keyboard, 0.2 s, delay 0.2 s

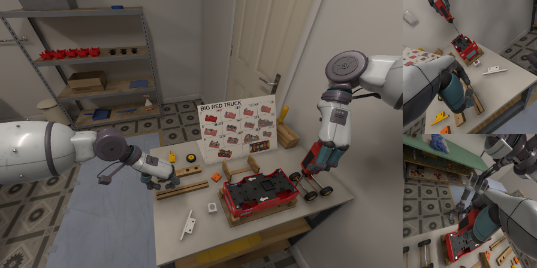R 351 379 321, -1 100 1, -44 1 -90, 38, tips 20 27 153, 34 81 155, 9 90 155. L -142 547 325, 1 100 0, -99 1 -10, 4, tips 24 -41 134, 27 -76 136, 9 -54 93. Base. Camera 663, 0 66 76, 100 0 0

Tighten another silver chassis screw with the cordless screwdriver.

R> d2 f3 s1 x15
